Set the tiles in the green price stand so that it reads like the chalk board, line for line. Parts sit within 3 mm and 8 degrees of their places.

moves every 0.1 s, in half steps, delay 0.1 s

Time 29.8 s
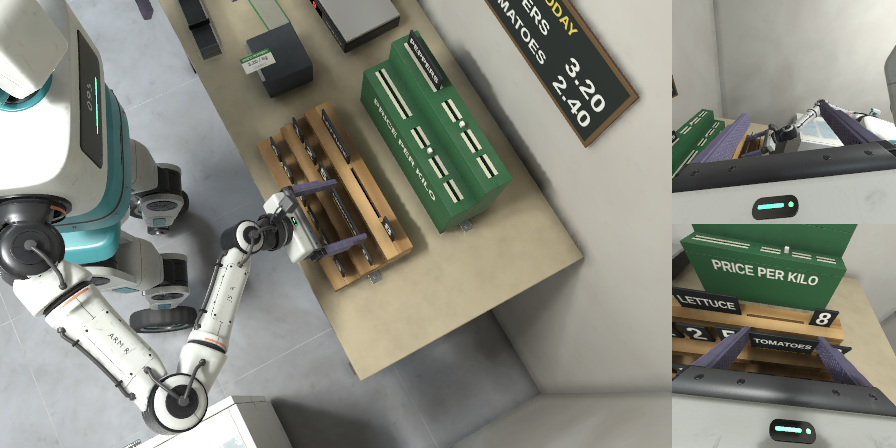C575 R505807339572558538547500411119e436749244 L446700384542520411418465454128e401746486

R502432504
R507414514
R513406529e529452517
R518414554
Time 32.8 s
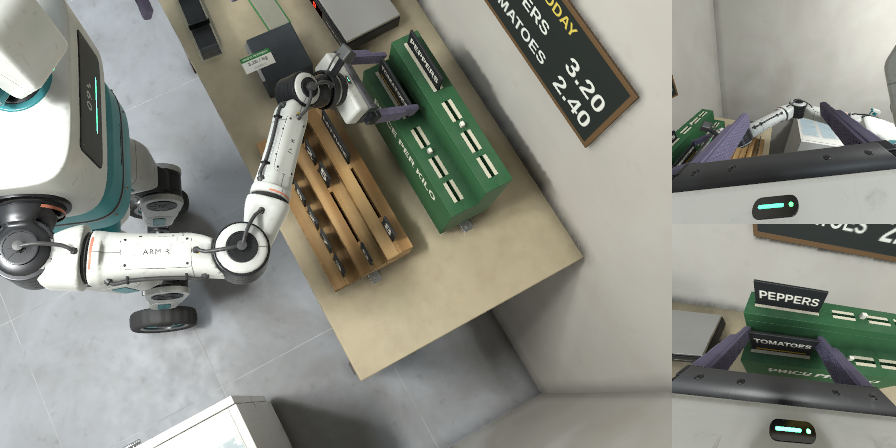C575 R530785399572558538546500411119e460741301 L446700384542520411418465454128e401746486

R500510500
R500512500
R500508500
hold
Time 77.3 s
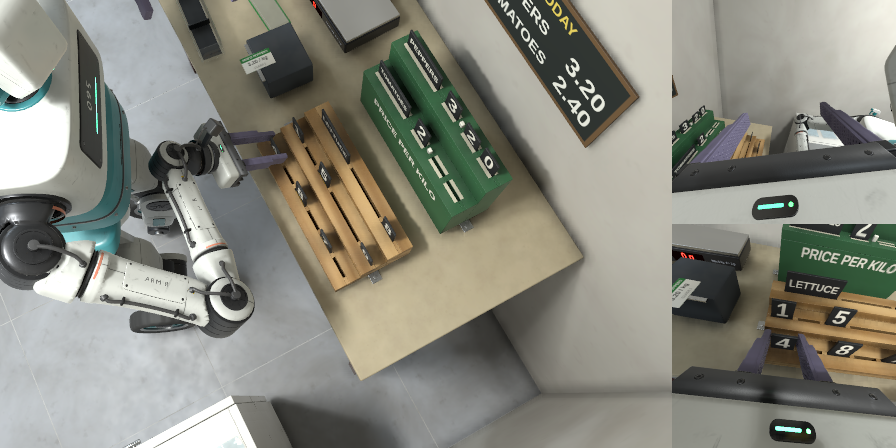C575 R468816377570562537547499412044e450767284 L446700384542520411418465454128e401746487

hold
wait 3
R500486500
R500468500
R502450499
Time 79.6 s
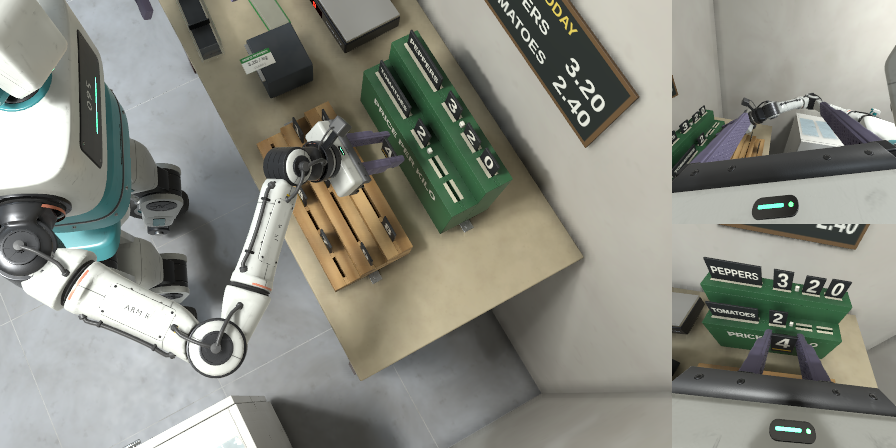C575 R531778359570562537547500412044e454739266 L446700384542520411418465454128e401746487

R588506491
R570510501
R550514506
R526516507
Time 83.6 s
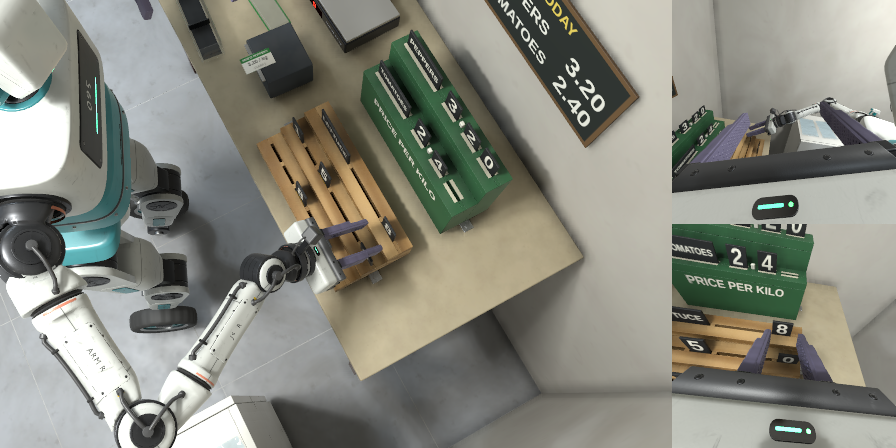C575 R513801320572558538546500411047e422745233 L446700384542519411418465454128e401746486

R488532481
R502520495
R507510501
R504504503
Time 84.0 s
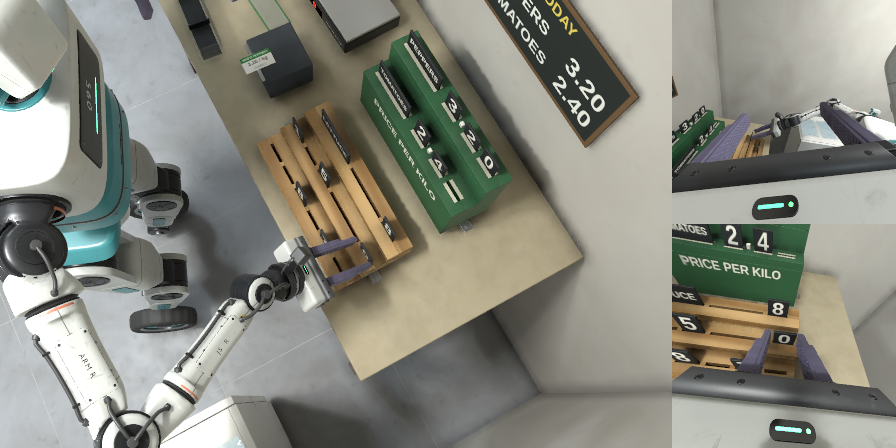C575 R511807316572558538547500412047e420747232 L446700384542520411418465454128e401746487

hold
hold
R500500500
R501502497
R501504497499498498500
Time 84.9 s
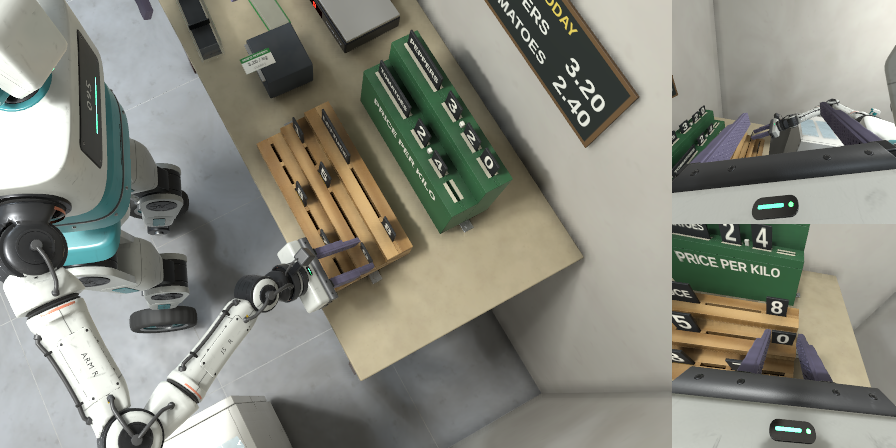C575 R513808316572558538547500412047e421747233 L446700384542520411418465454128e401746487

R507506505
R508506503
R509506504
R507506505
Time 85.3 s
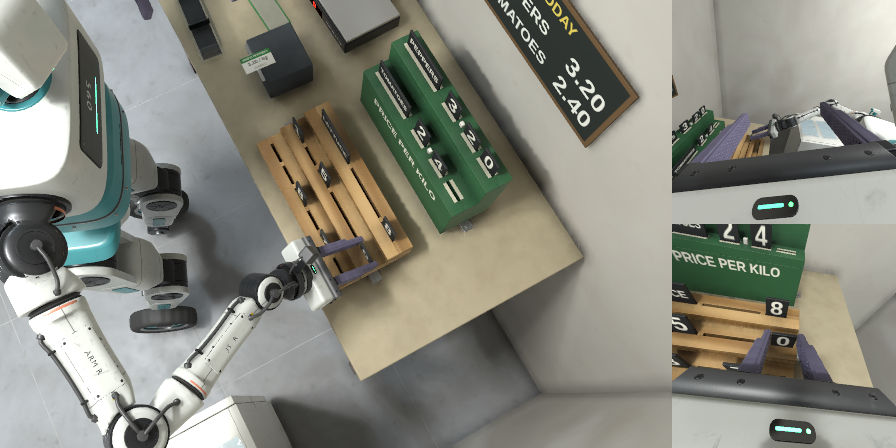C575 R514810318572558538547500412047e423749234 L446700384542520411418465454128e401746487

R506504504
hold
hold
R500500500500500500486
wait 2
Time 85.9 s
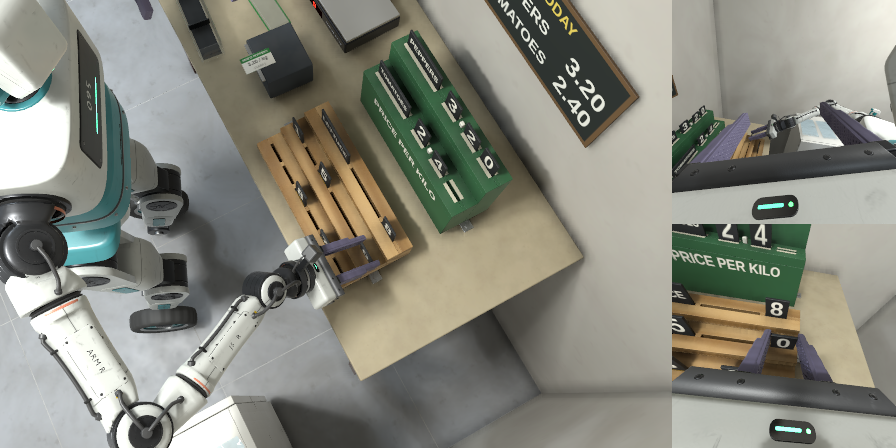C575 R515810318572558538547500412047e424749235 L446700384542520411418465454128e401746487

hold
hold
hold
R500488500
R500472500
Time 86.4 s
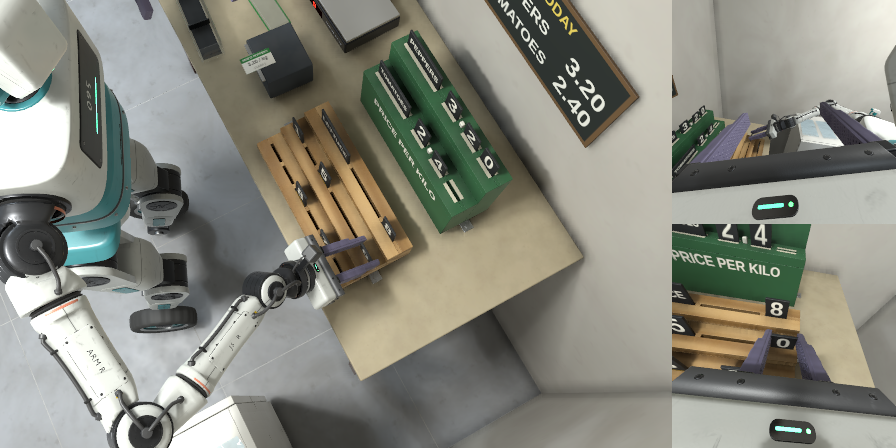C575 R515810318572558538547500412044e424749235 L446700384542520411418465454128e401746487

R503454501
R506440504
R520428512
R537422524
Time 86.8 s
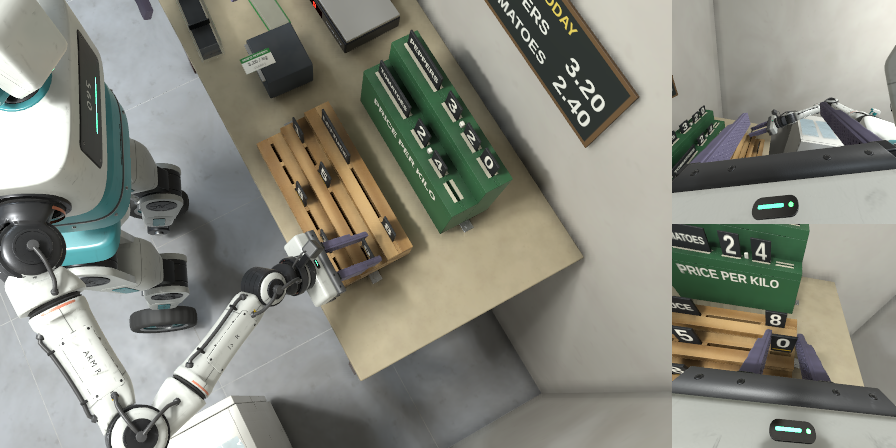C575 R516799319572558538547500412044e425744234 L446700384542520411418465454128e401746487

R553428538499500503500
R566438545497500504500
R572450549497500504500
R575458551498500505500e570476568
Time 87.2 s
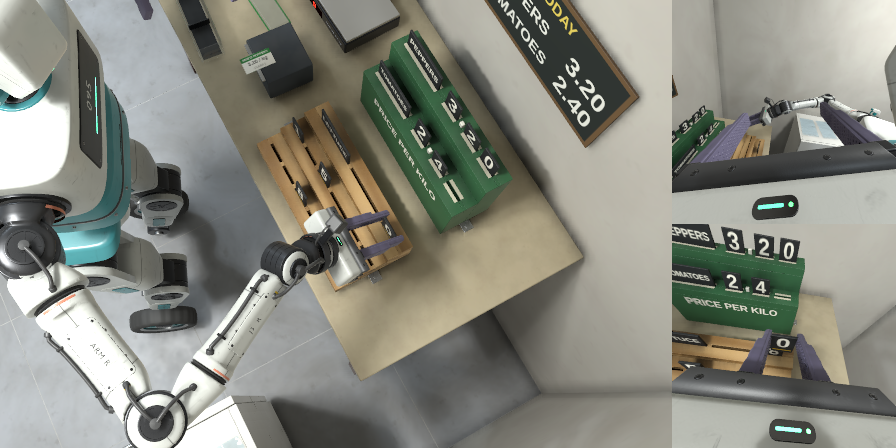C575 R529784327571560538547500412044e438739244 L446700384542520411418465454128e401746487

R579466554498500505500
R579476554497502504500
R575488550
R571496543
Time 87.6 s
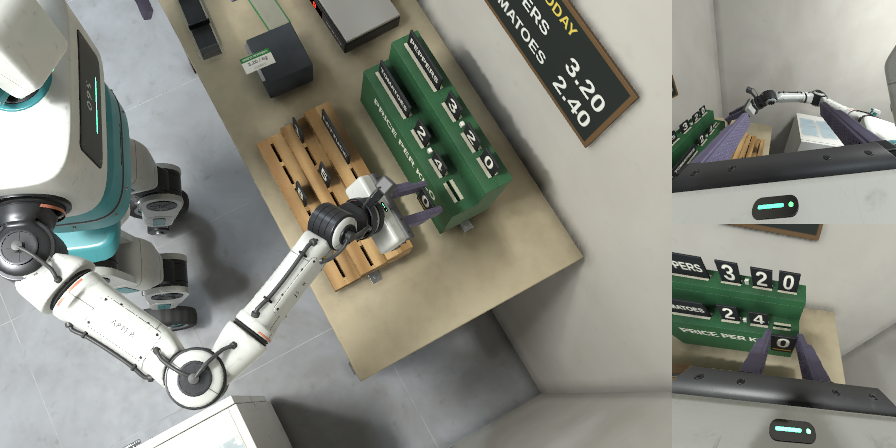C575 R546778339568563537547500412044e451736261 L446700384542520411418465454128e401746487

R557506532499500498500
R541514524
R523518511
R510516502
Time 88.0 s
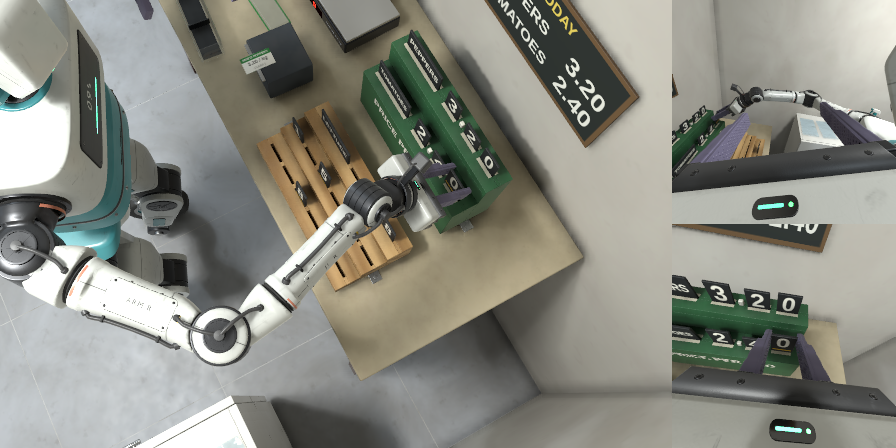C575 R557779346568564536547500412044e456737271 L446700384542520411418465454128e401746487

hold
hold
hold
R500504500
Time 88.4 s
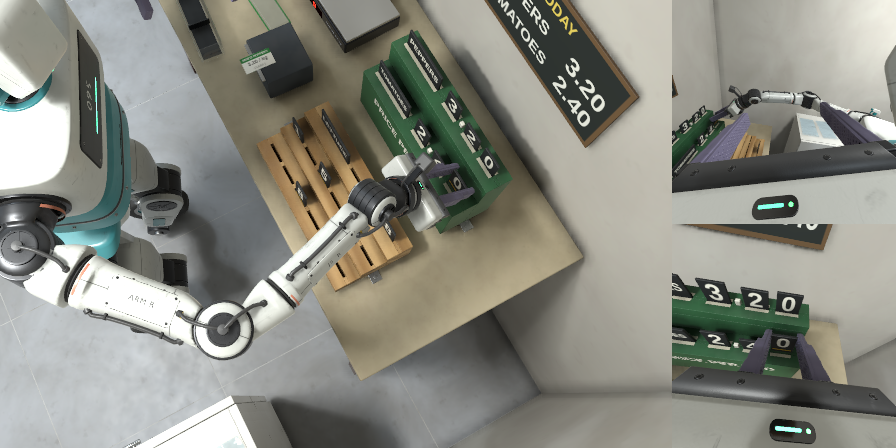C575 R558781346569563536547500412044e456737271 L446700384542520411418465454128e401746487

R500508500501500502500
R500512500
R500512500
R500512500
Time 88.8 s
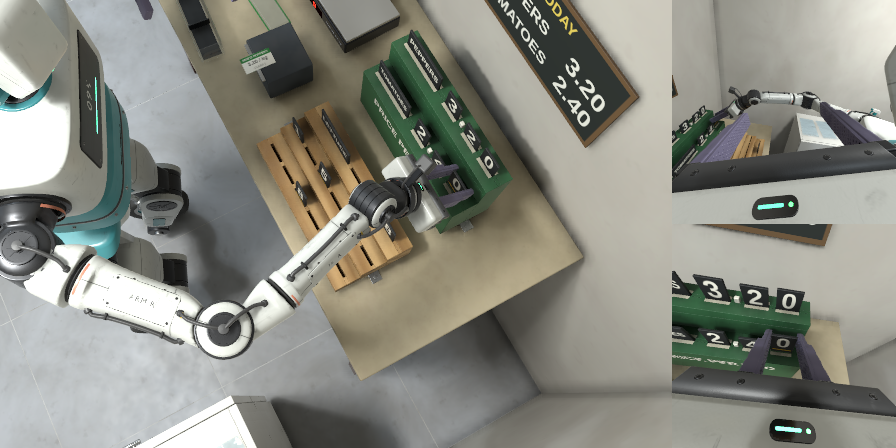C575 R558783346568564536547500412044e456738271 L446700384542520411418465454128e401746487

R500510500
R500510500
R500512500
R500512500
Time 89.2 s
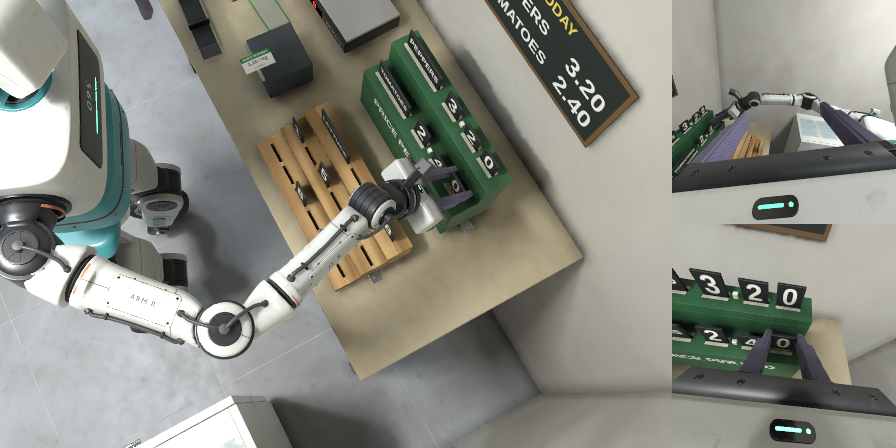C575 R558785346568564537547500412044e456739271 L446700384542520411418465454128e401746487

R500512500
R500510500
R500510500
hold
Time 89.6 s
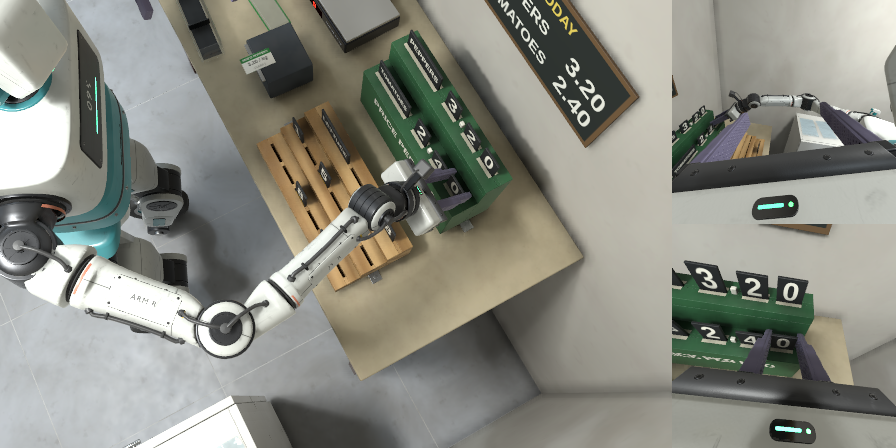C575 R558788346568564536547500412044e456741272 L446700384542520411418465454128e401746487

R500502500
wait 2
R500502500501500502510
R500502500501500502503
R497500499
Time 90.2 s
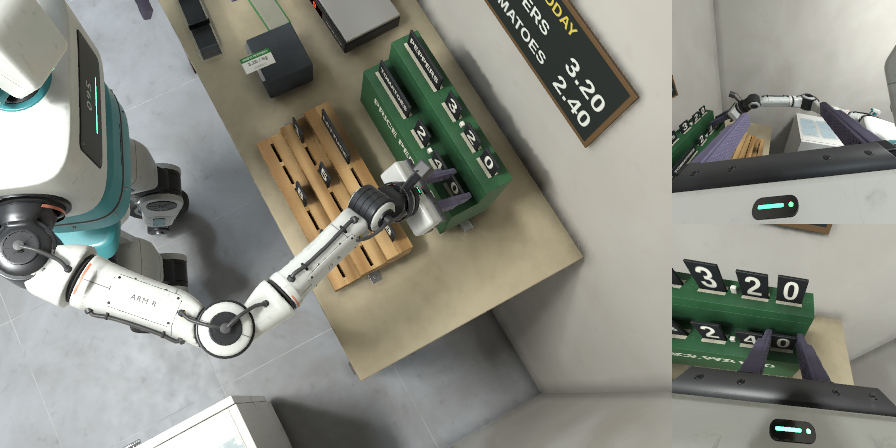C575 R558788346568564537547501412044e456741272 L446700384542520411418465454128e401746487

R487490493
R478480487
R475472486
R476478488
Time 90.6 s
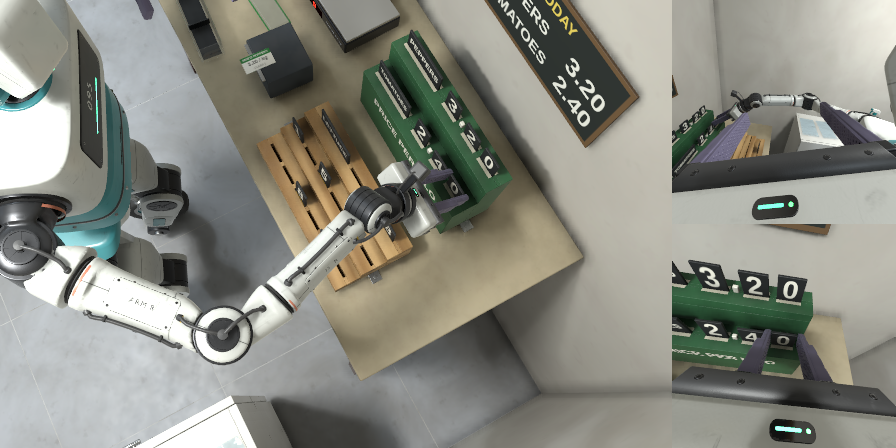C575 R555785344568564537547501412047e454739267 L446700384542520411418465454128e401746487

R487488493
hold
hold
hold
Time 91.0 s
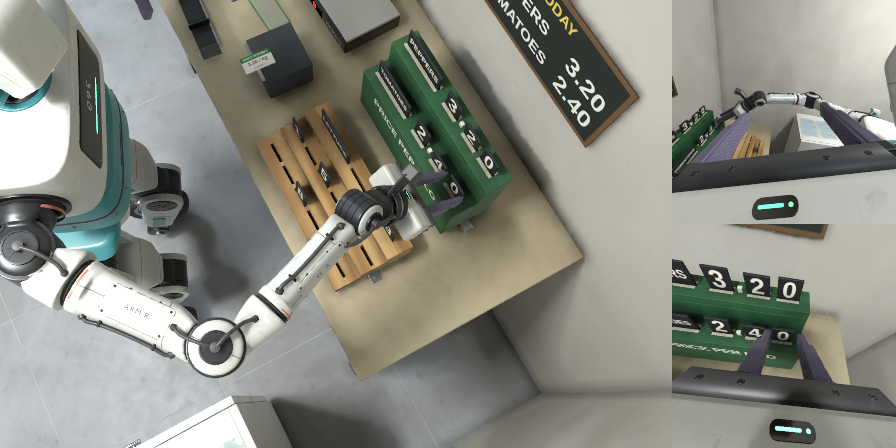C575 R552783343568564537547501412047e453738265 L446700384542520411418465454128e401746487

R484492499499500498540
R467486497501500497540
R450488498503500496540
R438496507504500494540
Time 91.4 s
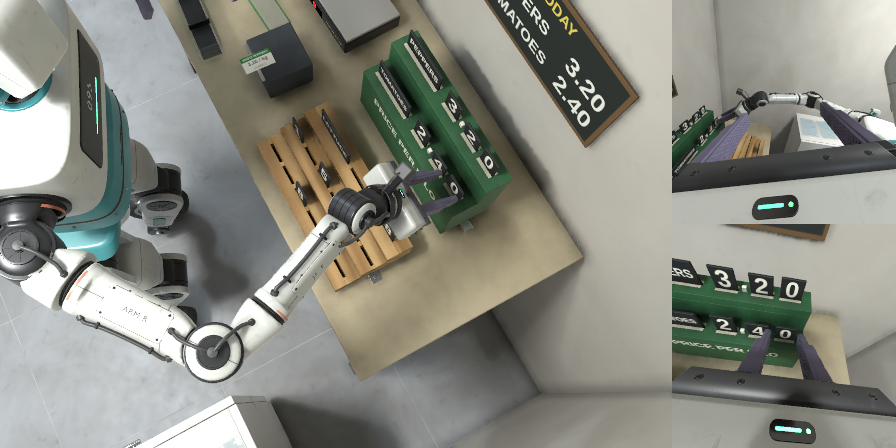C575 R547781342569563537547500412047e451738260 L446700384542520411418465454128e401746487

R431506515504500491540
R429510518505500488540
R433510518506500490540
R442510518505500493533
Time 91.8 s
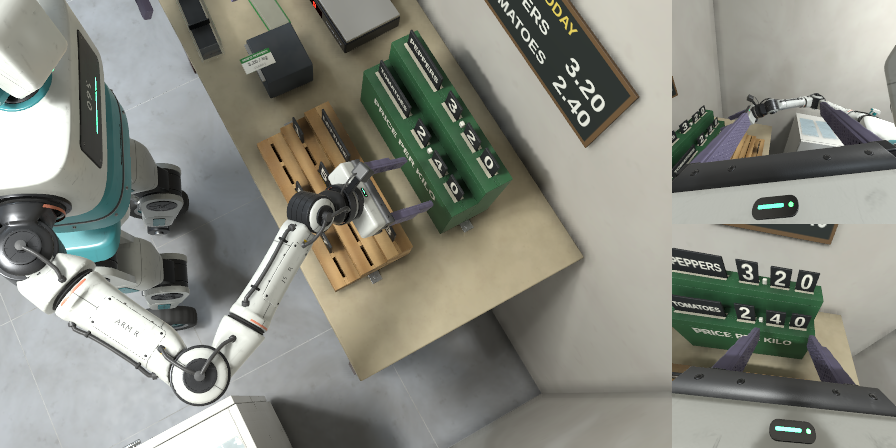C575 R532782345573556539547500412106e445743253 L446700384542520411418465454128e401746486

R456512515502500495500
R468510512
R483504506
hold
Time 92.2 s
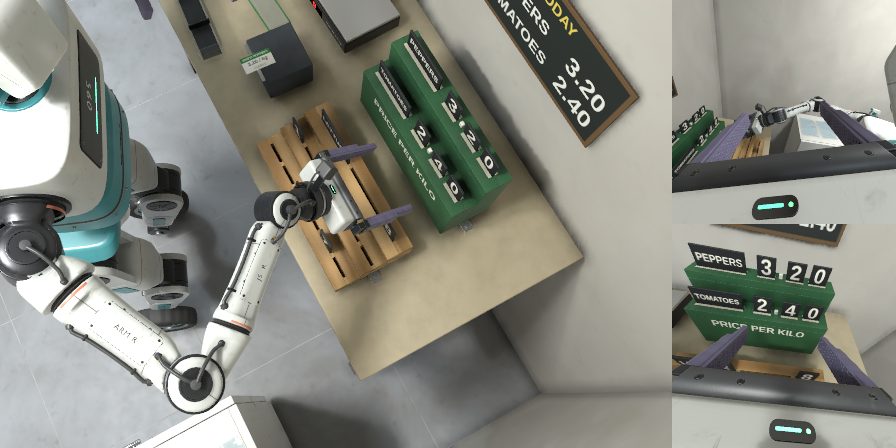C575 R523784348575553540547500412128e444746252 L446700384542520411418465454128e401746486

hold
hold
hold
hold
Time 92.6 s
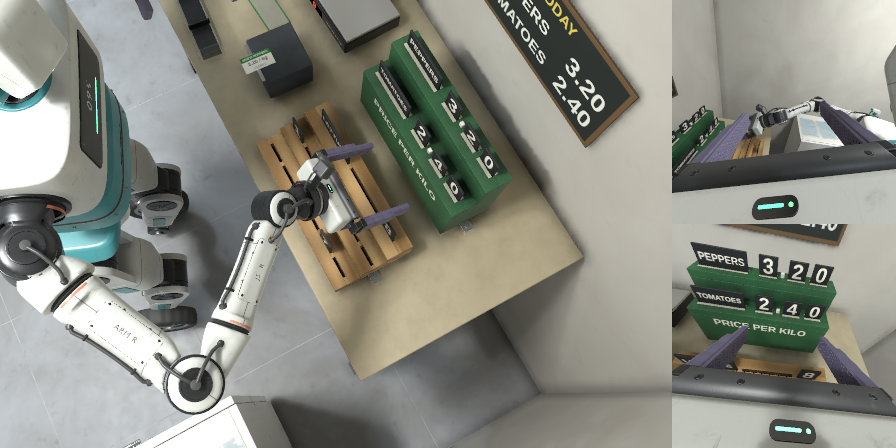C575 R523784348575553540547500412128e444746252 L446700384542520411418465454128e401746487

hold
hold
hold
hold
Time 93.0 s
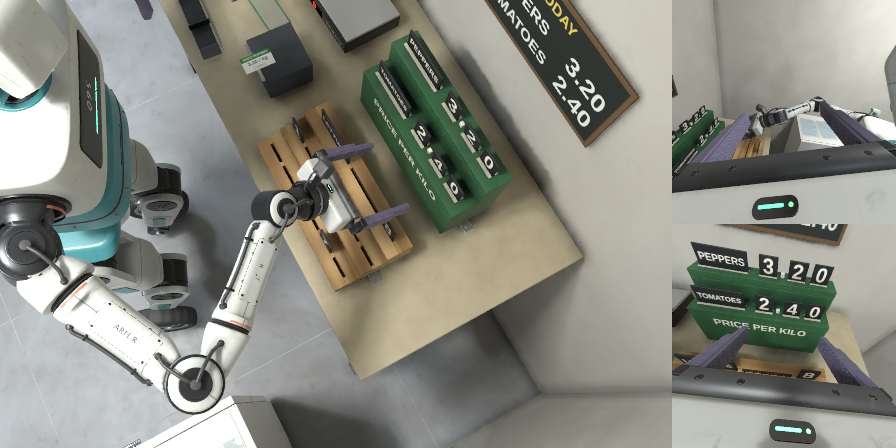C575 R523784348575553540547500412128e444746252 L446700384542520411418465454128e401746487

done
